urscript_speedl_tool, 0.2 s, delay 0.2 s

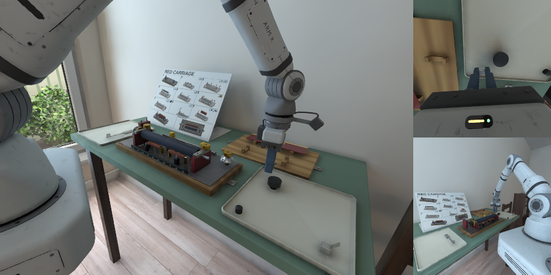R 187 267 467, 0 100 0, -46 0 -89, 13. Base. Camera 307, 1 37 93, 100 -4 0

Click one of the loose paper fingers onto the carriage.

speedl(in_tool([-0.179, 0.035, -0.124, -0.02, -0.01, -1.00]), a=5)
rq_move(254)
set_base([0.000, 0.000, 0.00])
